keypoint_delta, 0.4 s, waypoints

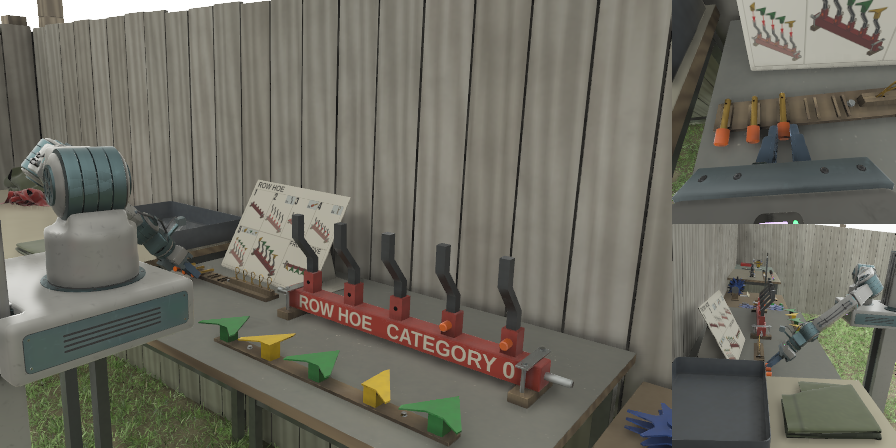R -408 528 1672, 47 71 52, 74 -1 -67, 16. Base. Camera 552, 0 22 98, 100 -2 0

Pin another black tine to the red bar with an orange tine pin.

R516460473512499488488499510 B500500500
